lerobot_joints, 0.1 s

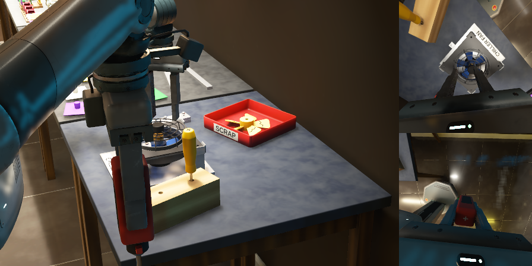R joints 150 63 -111 126 -50 102 -128, 367 -332 357, 1 0 -100, 17 -99 0, 42. L joints 39 76 -18 129 95 -113 -64, 401 450 150, 0 -1 -100, -93 36 0, 50. Torso joints 606. Base. Camera 422 -1022 777, 4 91 -42, 100 -6 -3
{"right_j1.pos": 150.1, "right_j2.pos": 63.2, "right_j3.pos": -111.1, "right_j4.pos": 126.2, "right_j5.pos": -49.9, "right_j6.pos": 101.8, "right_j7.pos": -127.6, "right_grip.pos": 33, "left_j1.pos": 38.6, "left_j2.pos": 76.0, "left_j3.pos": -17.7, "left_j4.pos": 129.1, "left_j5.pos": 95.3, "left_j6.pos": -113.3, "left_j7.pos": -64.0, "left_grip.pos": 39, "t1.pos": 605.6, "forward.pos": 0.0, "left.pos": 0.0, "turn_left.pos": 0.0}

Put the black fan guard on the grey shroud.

{"right_j1.pos": 150.2, "right_j2.pos": 63.2, "right_j3.pos": -111.1, "right_j4.pos": 126.2, "right_j5.pos": -49.8, "right_j6.pos": 101.9, "right_j7.pos": -127.5, "right_grip.pos": 25, "left_j1.pos": 53.0, "left_j2.pos": 69.8, "left_j3.pos": -30.1, "left_j4.pos": 126.6, "left_j5.pos": 94.9, "left_j6.pos": -116.7, "left_j7.pos": -59.6, "left_grip.pos": 39, "t1.pos": 606.3, "forward.pos": 0.1, "left.pos": 0.0, "turn_left.pos": 0.0}
